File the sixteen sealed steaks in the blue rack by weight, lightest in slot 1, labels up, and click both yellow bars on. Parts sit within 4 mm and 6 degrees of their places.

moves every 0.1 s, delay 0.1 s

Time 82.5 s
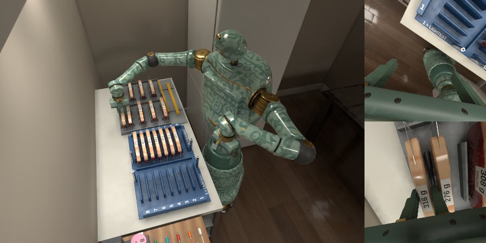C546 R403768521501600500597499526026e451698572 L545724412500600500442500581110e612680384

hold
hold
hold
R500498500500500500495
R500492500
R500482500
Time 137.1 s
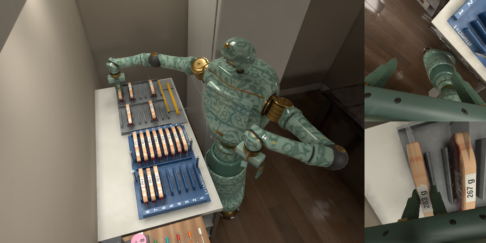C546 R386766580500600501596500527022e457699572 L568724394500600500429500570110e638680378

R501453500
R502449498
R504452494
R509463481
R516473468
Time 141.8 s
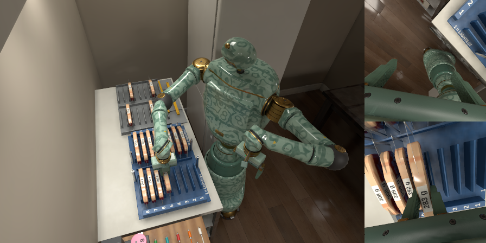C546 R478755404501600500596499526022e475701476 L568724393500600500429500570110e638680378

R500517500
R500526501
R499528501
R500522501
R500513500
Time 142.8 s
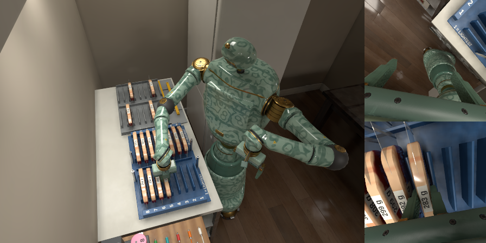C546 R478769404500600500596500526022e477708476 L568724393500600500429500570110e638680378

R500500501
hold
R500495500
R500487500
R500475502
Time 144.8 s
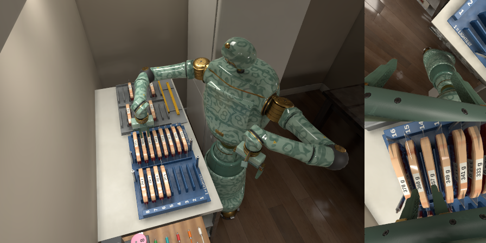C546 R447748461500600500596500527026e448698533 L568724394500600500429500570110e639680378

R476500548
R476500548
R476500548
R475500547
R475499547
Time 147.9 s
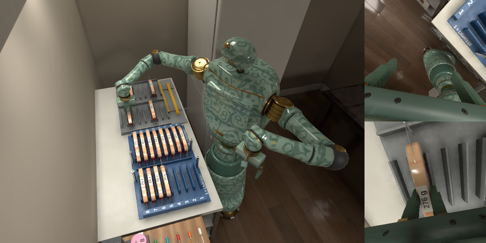C546 R412769524501600501596499526022e459696575 L568724394500600500429500570110e638680378

R500481500
R500466500
R501454500
R502450498
R505453493
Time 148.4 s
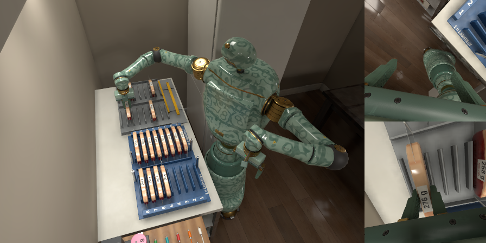C546 R412753524500600501596499526022e459693577 L568724394500600500429500570110e638680378

R512463481
R519473469
R524485461
R527493457
R528497455
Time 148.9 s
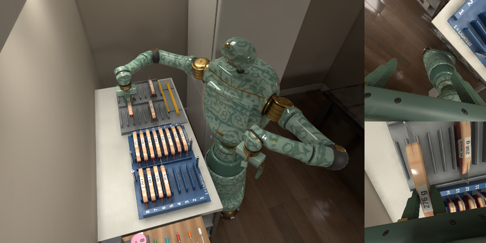C546 R421738509501600501596499526022e457692572 L568724394500600500429500570110e638680378

R528498455
R528499456e488501471
R528499455499500500500
R528499455
R528499455
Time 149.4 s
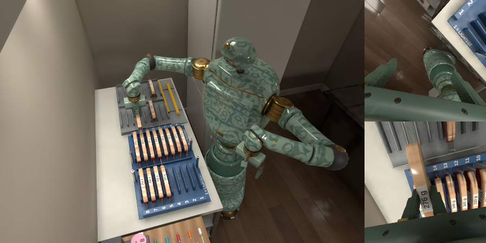C546 R437738484501600501597499526022e450693556 L568724394500600500429500570110e638680378

R528499456
R527499456
R527499455
R528499455
R528498455
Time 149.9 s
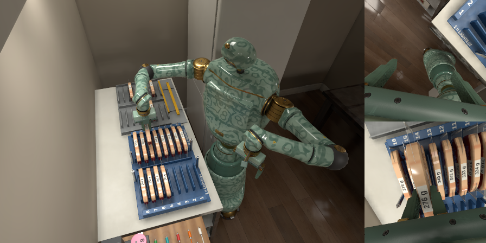C546 R453738460501600501596499526022e447695533 L568724394500600500429500570110e638680378

R528498455
R527499456
R527499456
R527499456e517503454
R528499455
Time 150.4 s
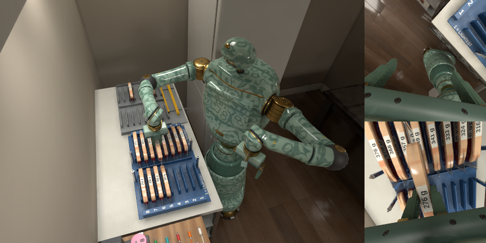C546 R469738435501600501596499526022e453695507 L568724393500600500429500570110e638680378

R528499456
R527500456
R525508459
R521517464
R514527476
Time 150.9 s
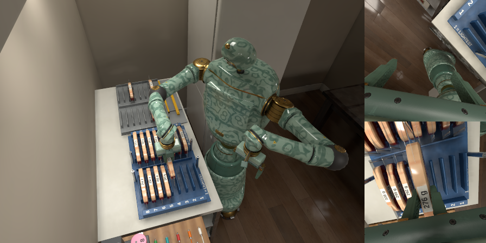C546 R484741411501600501596499526022e467695483 L568724393500600500429500570110e638680378

R507532489
R501526497
R499517500
R499508501
hold
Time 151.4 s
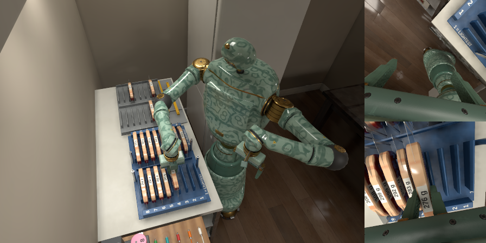C546 R487755406501600501596499526022e474702477 L568724393500600500429500570110e638680378

hold
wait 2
R500507500
R500517501
R501526501
R500529501
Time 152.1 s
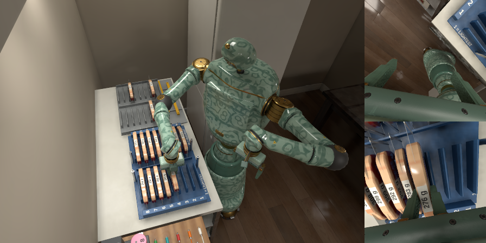C546 R487759406501600501596499526022e474705477 L568724393500600500429500570110e638680378

R501522501
R501513500
R500505500
R500500501
hold
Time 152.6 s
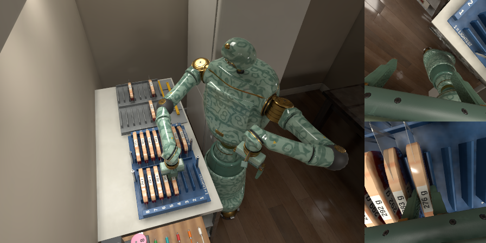C546 R487769406501600501596499526022e476711477 L568724393500600500429500570110e638680378

hold
R500500501500500500510
R500500501500500500504
hold
hold
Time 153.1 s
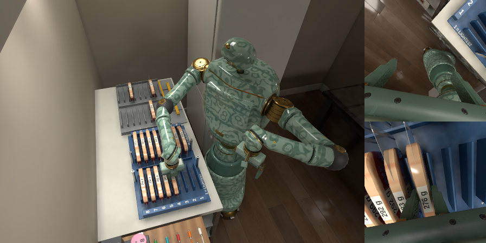C546 R487769407501600501596499526026e476711478 L568724393500600500429500570110e638680378

R501498500
R501491500
R500481501
R499468502
R498460506
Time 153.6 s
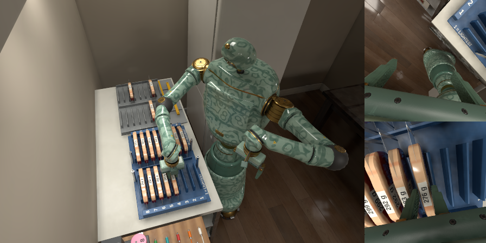C546 R487763407501600501596499526026e475708478 L568724393500600500429500570110e638680378

R492464519
R486473533
R482485542
R479493548
R479498550
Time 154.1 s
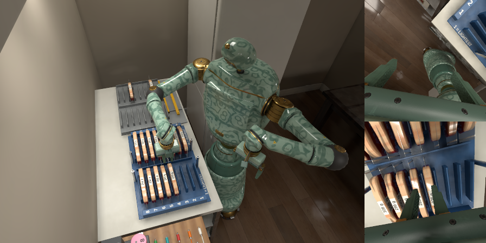C546 R480749422501600500596500526026e463699489 L568724394500600500429500570110e638680378

R479500551e478505549
R478501550
R478501550
R478500551
R478500551
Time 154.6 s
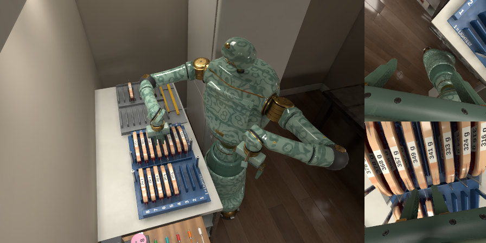C546 R467748449501600500596499526026e450700516 L568724394500600500429500570110e639680378

R479500551
R479500550
R479501550
R478501551
R478500551
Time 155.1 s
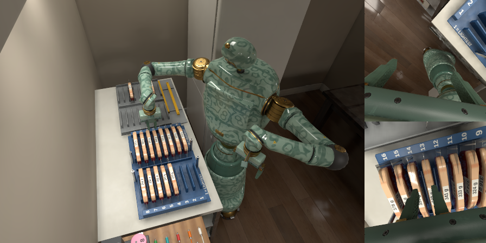C546 R455748476501600500596499526026e448698545 L568724393500600500429500570110e639680378

R479499550
R480499549
R479500549
R479500549
R479499550
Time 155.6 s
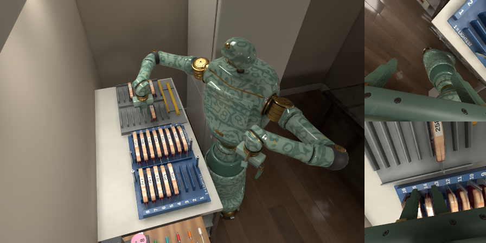C546 R442748504501600500596499526026e456694572 L568724394500600500429500570110e639680378

R479499549
R479500549
R479500550
R479500550
R479499549
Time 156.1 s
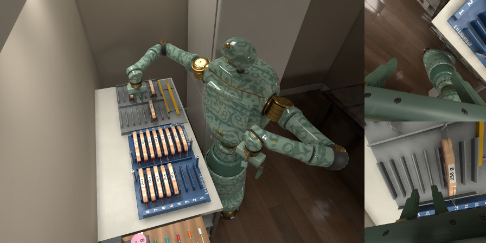C546 R430748531501600500596499526026e469688589 L568724394500600500429500570110e639680378

R479499549
R479500549
R479500549e509498507
R479500549e507499505
R479500549e504500503
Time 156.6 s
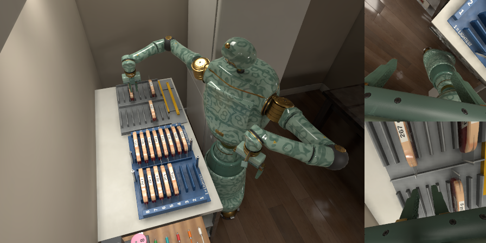C546 R417748558501600500596499526026e477685596 L568724394500600500429500570110e639680378

R478502549
R479506547
R483516538
R487524528
R492523516
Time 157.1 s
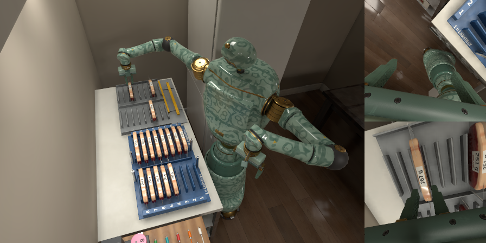C546 R406753582501600500596499526026e476686596 L568724394500600500429500570110e638680378

R497517505
R500508500
hold
hold
R500500500
R500501500
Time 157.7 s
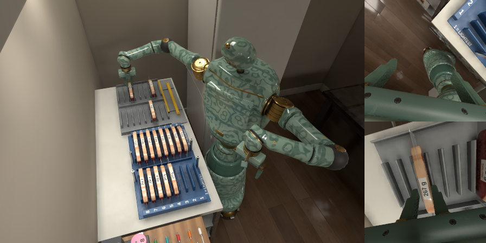C546 R405759585500600500596499526026e474687594 L568724394500600500429500570110e638680378

R500505500
R500511499
R500517499
R500520500
R500516500
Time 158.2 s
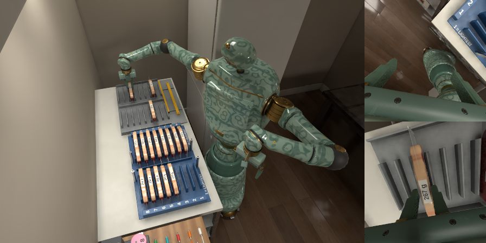C546 R405764585500600501596499526026e473688593 L568724394500600500429500570110e638680378

R500509500
R501503500
hold
hold
R500500500500500500492
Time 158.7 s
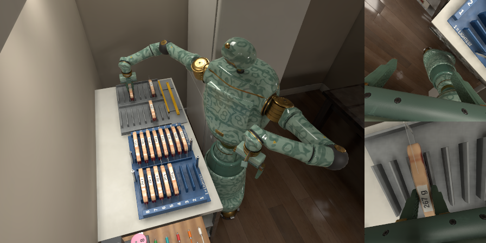C546 R405769585500600501597500526026e472689592 L568724394500600500429500570110e638680378

hold
hold
hold
R500498500500500500495
R500492500
R500482501
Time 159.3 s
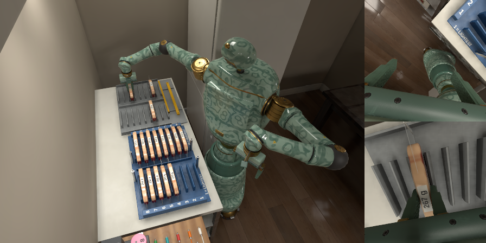C546 R405768585501600501596499526022e472689592 L568724394500600500429500570110e638680378

R501466500
R501453499e508495507
R502450498
R504454493
R510464481
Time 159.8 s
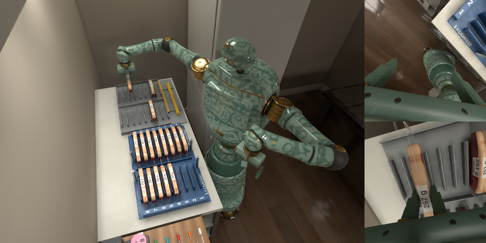C546 R405747584500600501596500526022e476686595 L568724394500600500429500570110e638680378

R516474468
R521485459
R524493454
R524498453e501503501
R524499452e496507498
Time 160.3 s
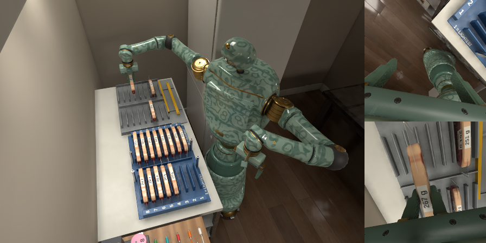C546 R415738564500600501597500526022e479683598 L568724394500600500429500570110e638680378

R524499451
R524499452
R524500451
R524500451
R524499452
